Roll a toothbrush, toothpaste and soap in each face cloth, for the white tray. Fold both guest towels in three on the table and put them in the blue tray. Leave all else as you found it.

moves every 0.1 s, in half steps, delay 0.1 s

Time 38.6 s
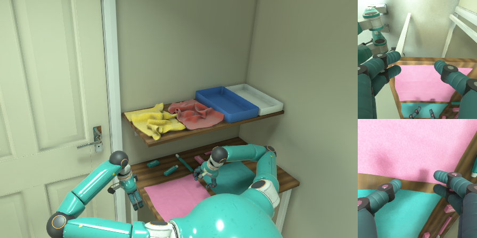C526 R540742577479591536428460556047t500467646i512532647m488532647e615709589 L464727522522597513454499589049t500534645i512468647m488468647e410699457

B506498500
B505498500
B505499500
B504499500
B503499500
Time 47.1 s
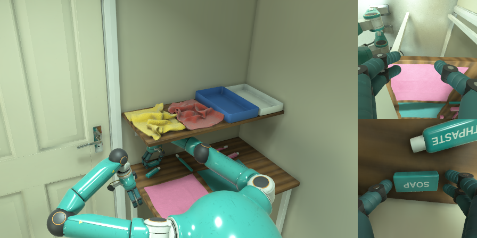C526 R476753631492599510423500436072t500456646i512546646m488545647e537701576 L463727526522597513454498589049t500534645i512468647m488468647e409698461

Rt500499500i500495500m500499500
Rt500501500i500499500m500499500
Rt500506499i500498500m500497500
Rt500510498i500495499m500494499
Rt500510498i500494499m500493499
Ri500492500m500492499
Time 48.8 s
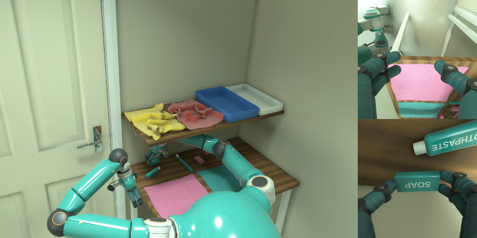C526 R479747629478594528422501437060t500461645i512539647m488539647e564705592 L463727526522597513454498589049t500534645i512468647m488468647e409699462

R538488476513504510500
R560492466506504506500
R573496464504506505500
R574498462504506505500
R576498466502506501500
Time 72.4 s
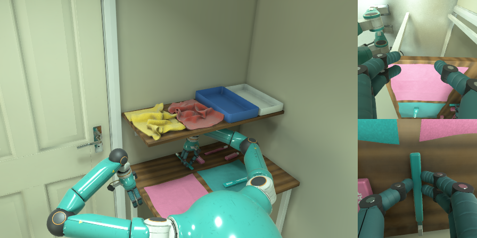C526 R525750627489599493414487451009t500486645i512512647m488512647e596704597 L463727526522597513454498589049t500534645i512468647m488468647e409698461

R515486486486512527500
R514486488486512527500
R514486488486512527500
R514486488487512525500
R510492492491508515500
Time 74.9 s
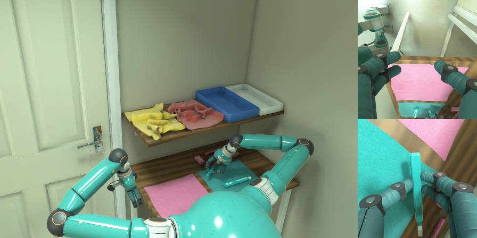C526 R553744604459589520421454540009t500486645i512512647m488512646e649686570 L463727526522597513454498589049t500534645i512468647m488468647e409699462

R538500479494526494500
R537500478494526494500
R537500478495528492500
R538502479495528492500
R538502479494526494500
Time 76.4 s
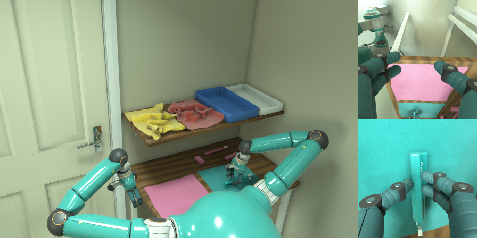C526 R579747587488597522454475585009t500486645i512512647m488512646e651664549 L463727526522597513454498589049t500534645i512468647m488468647e409699462

R507508488492504498500e486480496
Re491490499
R501502498
hold
hold
R501502498495500497500
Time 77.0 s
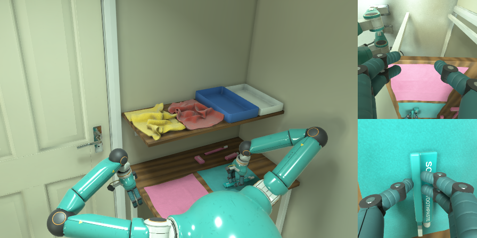C526 R581749585490598518456479587009t500486645i512512647m488512646e649659548 L463727526522597513454498589049t500534645i512468647m488468647e409699462

R501502498491500495500
R501502498493500496500
hold
hold
hold
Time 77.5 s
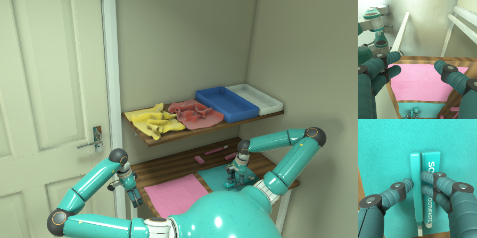C526 R581749584493599514455484588009t500486645i512512647m488512646e649661551 L463727526522597513454498589049t500534645i512468647m488468647e409699462

Rt500505498i500496499m500497499
Rt500501500i500499500m500499500
Rt500498500i500502500m500501500
Rt500497500i500503500m500503500
Rt500496500i500504500m500504500
Rt500496500i500505500m500505500
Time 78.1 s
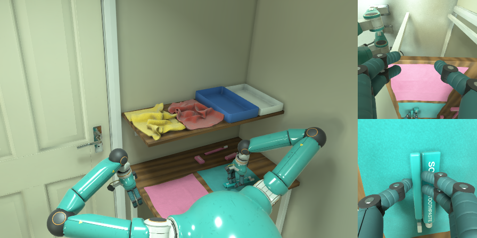C526 R581749584493599514455484588013t500484646i512514647m488514647e649661551 L463727526522597513454498589049t500534645i512468647m488468647e409699462

hold
hold
hold
hold
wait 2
R495486509502500501500t500493500i500508500m500508500
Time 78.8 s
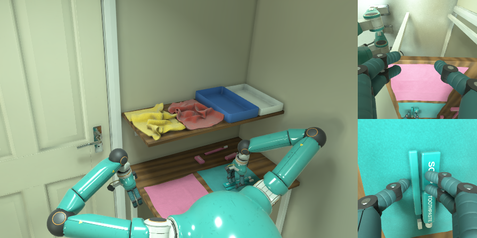C526 R581749584493599514455484588022t500480646i512519647m488519647e649661551 L463727526522597513454498589049t500534645i512468647m488468647e409699462

R489474519503498502500t500488500i500512500m500512500
R482476531510492506500
R475484541517486510500
R474488547521482512500
R475490546519482511500
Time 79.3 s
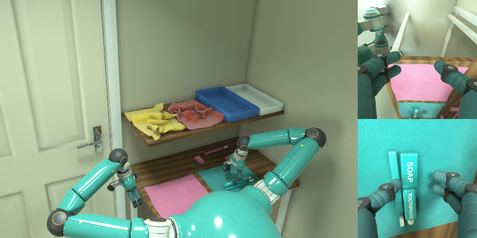C526 R577744591487597521451476584044t500468646i512530647m488530647e649662551 L463727526522597513454498589049t500534645i512468647m488468647e409699462

R484494527512490507500
R494498510
hold
hold
R493502508507486497500
R487502518512472491500
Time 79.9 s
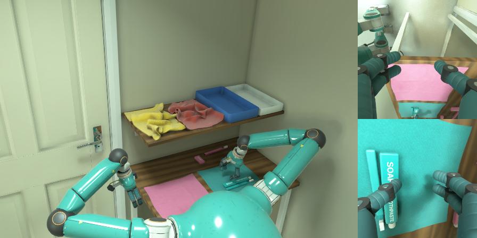C526 R573743597480594528446466577046t500468646i512531647m488531647e650664553 L463727526522597513454498589049t500534645i512468647m488468647e409699462

R485504521513468489500
R485504521513468489500
R485502521513468489500
R485502521515468490500
R485502521515468490500
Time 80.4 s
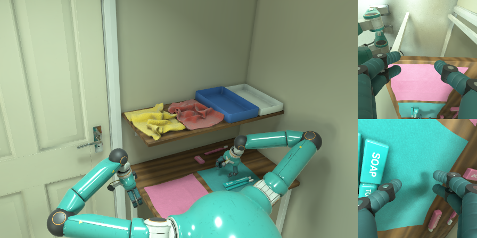C526 R569744603480592533424464555046t500468646i512531647m488531647e650672560 L463727526522597513454498589049t500534645i512468647m488468647e409699462

R485502521513468489500
R485504521513468489500
R483504520513468489500
R482502522512470488500
R480502525509470489500
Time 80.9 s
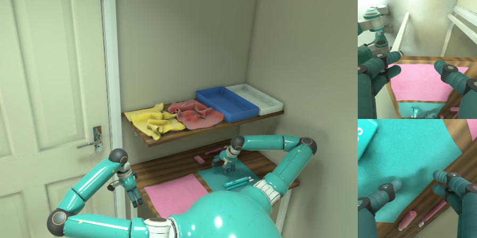C526 R566744608478590538410467528046t500468646i512531647m488531647e650685568 L463727526522597513454498589049t500534645i512468647m488468647e409699462

R479504527507470488500
R480504525506472485500
R480504525506472485500
R480502525507470488500
R480502525507470488500
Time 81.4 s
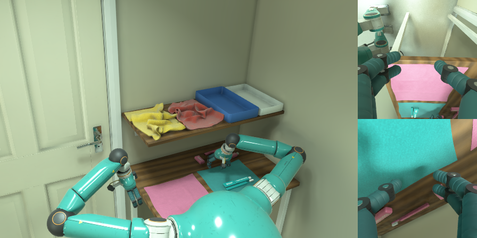C526 R560745616479590538402478497046t500468646i512531647m488531647e645703577 L463727526522597513454498589049t500534645i512468647m488468647e409699462

R480504525507472488500
R479504527507472488500
R479502527505470487500
R479502527507470488500
R481502524507474488500
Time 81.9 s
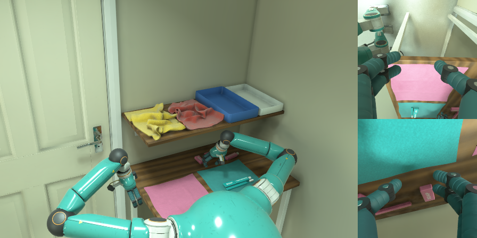C526 R555746623479591536406490469046t500468646i512531647m488531647e637709583 L463727526522597513454498589049t500534645i512468647m488468647e409699462

R489502514505484491500
hold
hold
hold
R489502519495498497500
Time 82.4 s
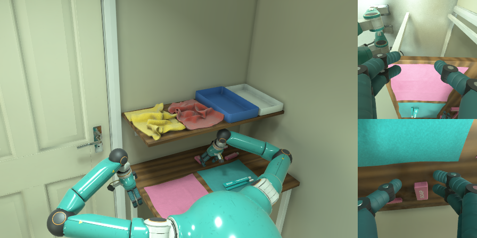C526 R552746626480591537410497457046t500468646i512531647m488531647e634711585 L463727526522597513454498589049t500534645i512468647m488468647e409699462

R476504537490496494500
R469506544489494491500
R472506544490494489500
R472506544489494491500
R473506542489496491500
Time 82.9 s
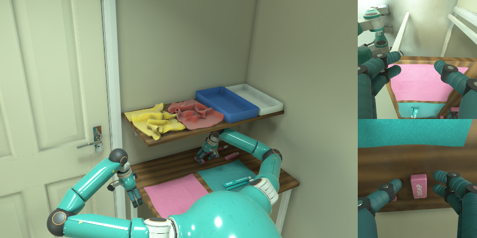C526 R547747635484594529412499453046t500468646i512531647m488531647e622714591 L463727526522597513454498589049t500534645i512468647m488468647e409699462

R478510533484498488500
R486514524476498486500
R489516519474500485500
R491516515474500485500
R493514508481500489500
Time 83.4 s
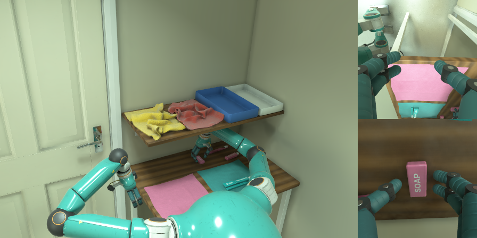C526 R542750643494599510413500451046t500468646i512531647m488531647e603714596 L463727526522597513454498589049t500534645i512468647m488468647e409699462

R498512503490500494500
hold
R500502500499500497500
hold
hold
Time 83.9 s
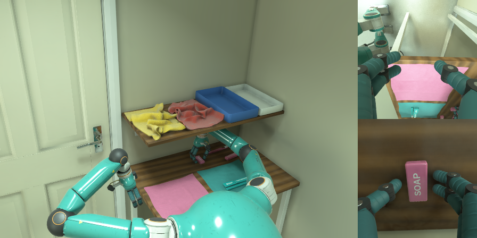C526 R541753644500600500413500451046t500468646i512531647m488531647e595713597 L463727526522597513454498589049t500534645i512468647m488468647e409699462

Rt500505500i500495500m500495500
R502500501t500513500i500487500m500487500
Rt500513500i500487500
Rt500503499i500498499m500498499
Rt500505498i500496498m500496498
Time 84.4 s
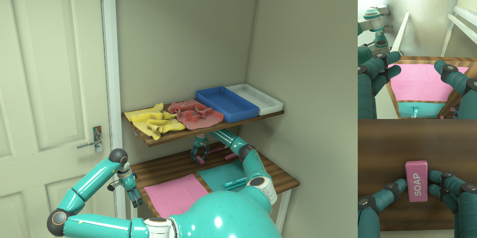C526 R541753644501600500413500451027t500477646i512522647m488522647e595713597 L463727526522597513454498589049t500534645i512468647m488468647e409699462

Rt500509497i500494498m500494498
Rt500510497i500492498m500493498
hold
Rm500493498
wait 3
R500488496501504514500
R499476490501508529500
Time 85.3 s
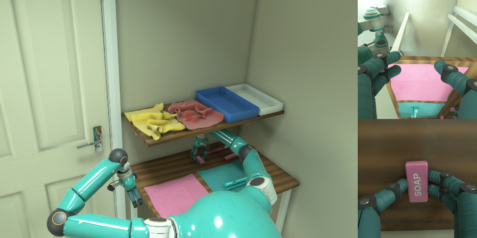C526 R541753644501600500413500451025t500479645i512521647m488521646e595713597 L463727526522597513454498589049t500534645i512468647m488468647e409699462

R501476479504512533500
R498482468502514532500
R496484463500514531500
R496484463500514531500
R497486461499514532500
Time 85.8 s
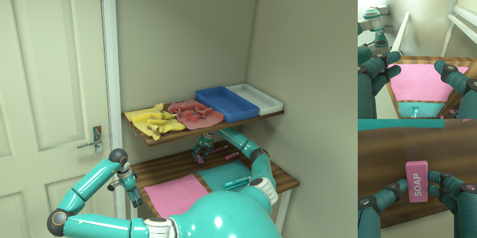C526 R540748638474596504411477460025t500479645i512521647m488521646e611717594 L463727526522597513454498589049t500534645i512468647m488468647e409699461

R496486460499516530500
R486490452498522520500
R477496442493530508500
R471500439492534502500
R471502439492534502500e500500500
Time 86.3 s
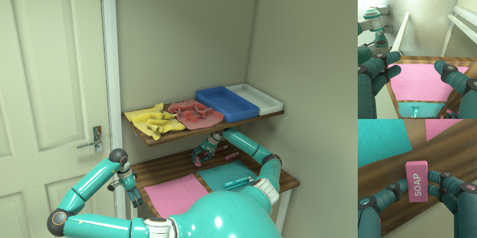C526 R536745625456589511411459478025t500479645i512521647m488521646e624721589 L463727526522597513454498589049t500534645i512468647m488468647e409699461

R472500437492534502500e493500503
R472498437492534502500e484500507
R471500436490534501500
R471500436490534501500
R471500439492534502500
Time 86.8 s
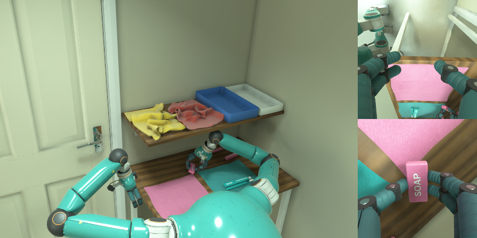C526 R529745608459589518410457510025t500479645i512521647m488521646e621721590 L463727526522597513454499589049t500534645i512468647m488468647e409699462

R471500439492534502500
R472500437493536500500
R472500437493536500500
R471500439492534502500e439490513
R471500439490534501500e441468514
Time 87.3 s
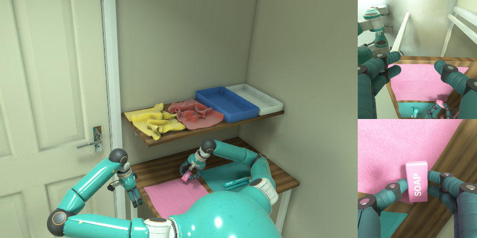C526 R521745592465590525419457541025t500479645i512521647m488521646e607724594 L463727526522597513454498589049t500534645i512468647m488468647e409699462

R471500439493536500500e436458513
R471500436491534499500e431456510
R474502434487532495500e427454505
R475506432481530489500e423452501
R475508432479528485500e423452496
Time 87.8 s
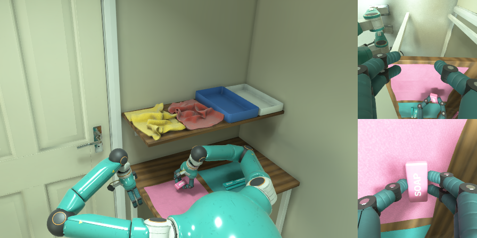C526 R514745575474593527436462567025t500479645i512521647m488521646e589713597 L463727526522597513454499589049t500534645i512468647m488468647e409699462

R478508431479528485500e429450490
R478506431479528485500e434450486
R478508436480526486500e438466484
R486512457483516490500
R494512483485506494500
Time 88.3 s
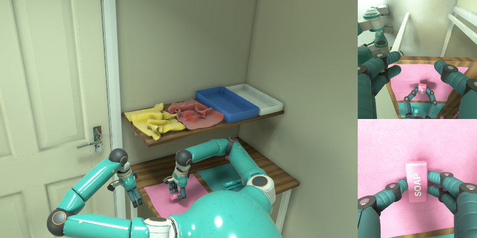C526 R508747556492599514453484587025t500479645i512521647m488521646e570701594 L463727526522597513454498589049t500534645i512468647m488468647e409698461

R500514493487500495500
R499512495489498496500
R497512493489500496500
R499514495489500496500
hold
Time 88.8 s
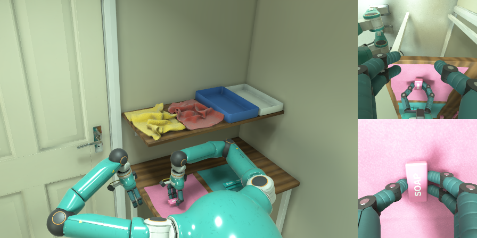C526 R507751553498600502455497589025t500479645i512521647m488521646e568705594 L463727526522597513454498589049t500534645i512468647m488468647e409698461

R500502500498500499500
hold
hold
Rt500504499i500496499m500497499
Rt500501500i500499500m500499500
Rt500498500i500502500m500502500
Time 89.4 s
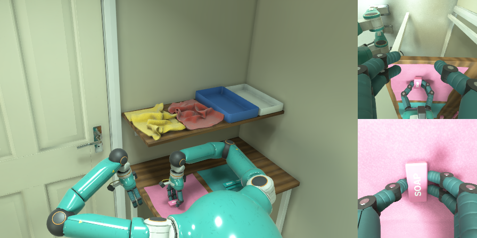C526 R507752552500600499455500589026t500478645i512521647m488521646e568706594 L463727526522597513454498589049t500534645i512468647m488468647e409698461

Rt500497500i500503500m500503500
Rt500496500i500504500m500504500
Rt500495500i500505500m500505500
hold
hold
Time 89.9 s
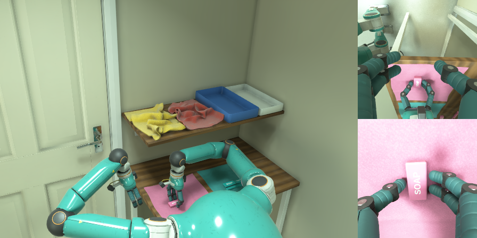C526 R507752552500600499455500589035t500473646i512526647m488526646e568706594 L463727526522597513454498589049t500534645i512468647m488468647e409698461

hold
hold
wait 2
R501484498508500502500
R503468499515500506500
R507466511523498509500e503450499
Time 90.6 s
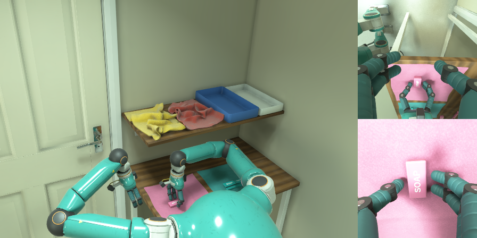C526 R507750552498600503455496589039t500471646i512528647m488528646e568705593 L463727526522597513454498589049t500534645i512468647m488468647e409698461

R515476525529498506500e510438499
R521482531532498505500e513446498
R523484535529496506500e522454499
R536492549521496501500e546460504
R500500500500500500500 L500500500
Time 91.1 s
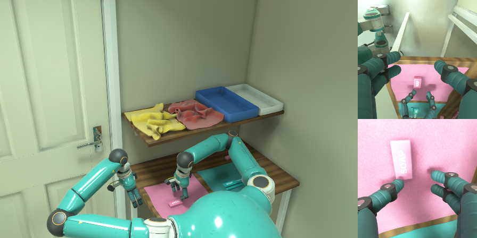C526 R511745558493597525453475585039t500471646i512528647m488528646e570692593 L463727526522597513454499589049t500534645i512468647m488468647e409699461

hold
R500500500
hold
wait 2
Re496524502
Re492550505
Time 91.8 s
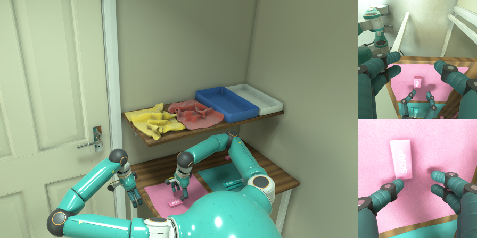C526 R511745558493596525453474585039t500471646i512528647m488528646e570692593 L463727526522597513454498589049t500534645i512468647m488468647e409699461

Re487562502
Re485564498
Re482564494
Re487548495
hold
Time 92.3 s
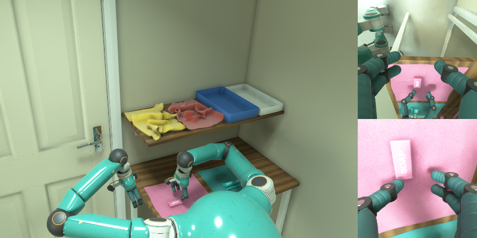C526 R511745558493597525453475585039t500471646i512528647m488528646e567708593 L463727526522597513454498589049t500534645i512468647m488468647e409699461

hold
R500500535504496500500e532470512
R501502573509494501500e561436518
R502500590511494502500e572424515
R502500590511494502500e565434508
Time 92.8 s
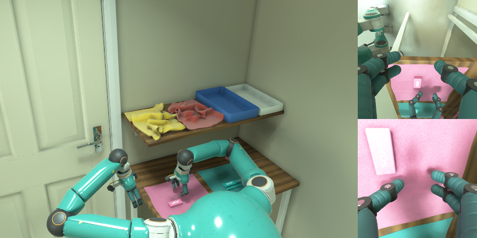C526 R511745568492595529451471582039t500471646i512528647m488528646e573704595 L463727526522597513454498589049t500534645i512468647m488468647e409699461

R502500587511492502500e557462506
R503500581511492502500
R502500552
hold
R500500500502500501500
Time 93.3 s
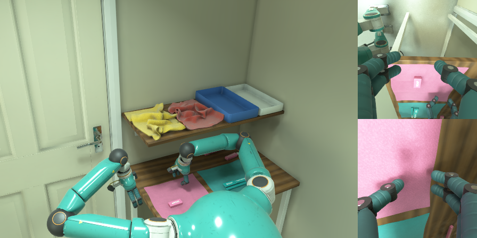C526 R512745587490593535447465577039t500471646i512528647m488528646e586695596 L463727526522597513454498589049t500534645i512468647m488468647e409699461

hold
R500500500
R502500504499500502500
R517500522495500509500
R535500542490500517500
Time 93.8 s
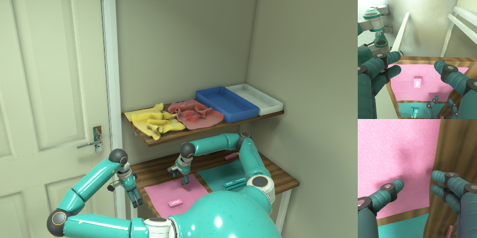C526 R512745588488593535447464577039t500471646i512528647m488528646e586695596 L462727526522597513454498589049t500534645i512468647m488468647e409699461

R544500552487498522500
R545500553488498523500
R544500554488498523500
R545500553489498522500
R553500555e580490471
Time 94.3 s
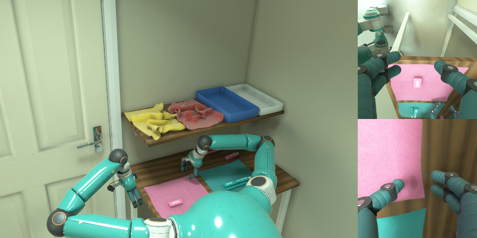C526 R523745601469592525454463581039t500471646i512528647m488528646e613698594 L463727526522597513454498589049t500534645i512468647m488468647e409699461

R562500556501498503500e567480470
R565500555503496499500
R567500556
R568500557501496498500
R568500557
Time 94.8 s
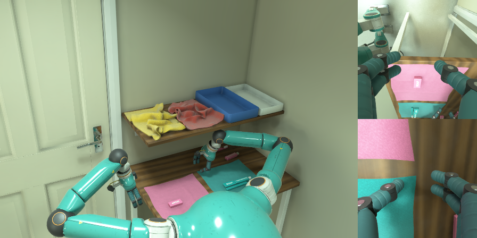C526 R541745616466591524453462580039t500471646i512528647m488528646e631694586 L463727526522597513454498589049t500534645i512468647m488468647e409699461

R568500557503498499500
R567500556504498498500
R565500551505496496500
R560502548504498493500
R558502546505498491500
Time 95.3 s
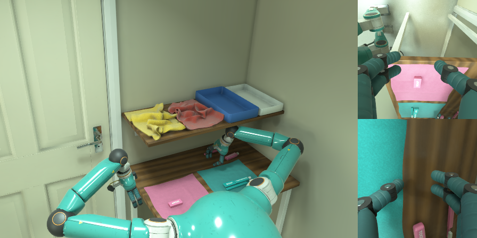C526 R559745630468591525449461577039t500471646i512528647m488528646e641691578 L463727526522597513454498589049t500534645i512468647m488468647e409699461

R558502546505498491500
R559502545505498491500
R559504545505498491500
R559502545505498491500
R554502542505500491500
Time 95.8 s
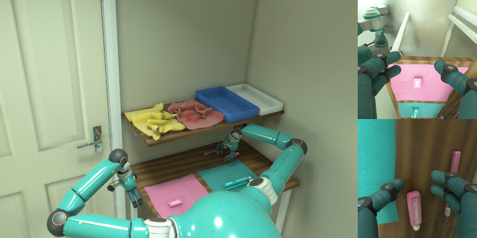C526 R575746643474592528445462574039t500471646i512528647m488528646e644690576 L463727526522597513454498589049t500534645i512468647m488468647e409699461

R533502527
R513500510
hold
hold
R508506510494500494500
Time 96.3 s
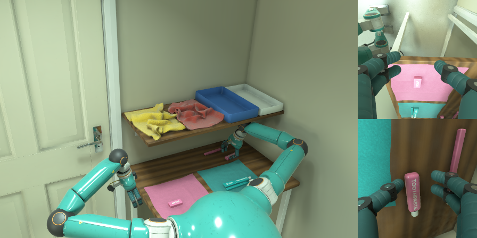C526 R581746647477593530444463574039t500471646i512528647m488528646e645690575 L463727526522597513454498589049t500534645i512468647m488468647e409699462

R519512518487500490500e478508522
R523514521484502488500
R523512521485502486500
R517512515485500486500
R508510510486500489500
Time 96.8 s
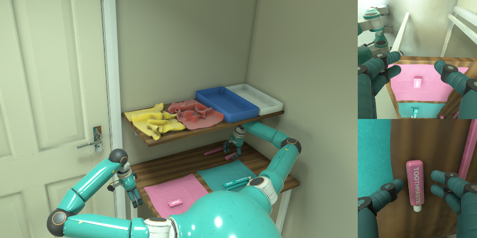C526 R586749652486597518441477578039t500471646i512528647m488528646e639693580 L463727526522597513454498589049t500534645i512468647m488468647e409698461

R506510506487500490500
R504510505489500491500
R503510507489500491500
R503510507489500491500
R502506504492500493500
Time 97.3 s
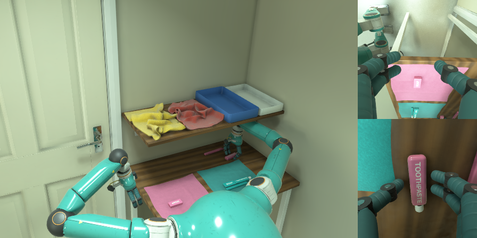C526 R588752653495600506440492580039t500471646i512528647m488528646e632696586 L463727526522597513454498589049t500534645i512468647m488468647e409699461

hold
hold
hold
Rt500509500i500491500m500492500
R499500502t500512500i500488500m500488500
Rt500512500i500488500m500488500
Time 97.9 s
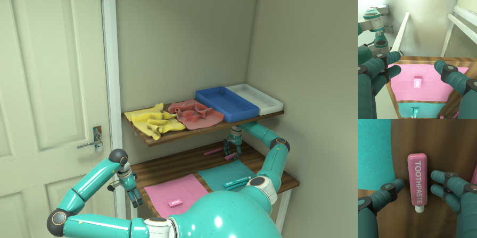C526 R588752653497600504440495580039t500471646i512528647m488528646e629697587 L463727526522597513454498589049t500534645i512468647m488468647e409699461

R499500502t500503499i500497499m500498499
Rt500505497i500497498m500498498
Rt500509496i500494497m500495498
hold
hold
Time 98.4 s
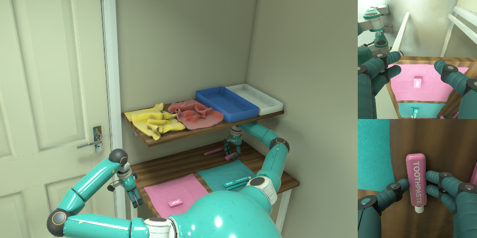C526 R588752654497600504440495580022t500481645i512520646m488520646e629697588 L463727526522597513454498589049t500534645i512468647m488468647e409699461

R499490497509500508500m500494498
R496480491520502514500
R488476474524504519500
R477480456522504522500
R472484449523504523500
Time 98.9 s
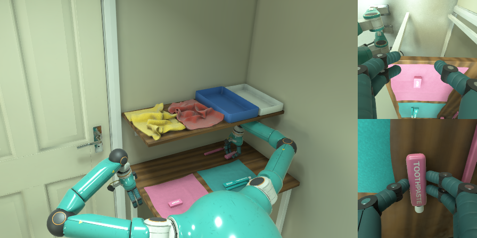C526 R586749651489598516442480579022t500481645i512519646m488520646e637694582 L463727526522597513454498589049t500534645i512468647m488468647e409699461

R468486448522504522500
R457490444510504518500
R447496440498504511500
R441500439492502505500
R440500441493502503500
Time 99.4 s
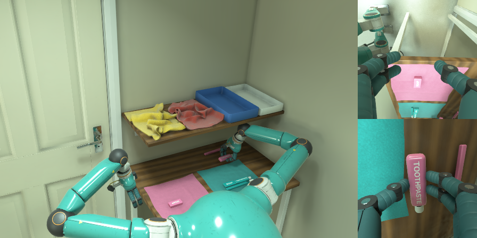C526 R577746639474592530449461577021t500481645i512519646m488520646e647687572 L463727525522597513454498589049t500534645i512468647m488468647e409699461

R441500439493502503500
R441500439492502505500
R441500439492502505500
R441500439492504505500e479506520
R439498438492504505500e475506522
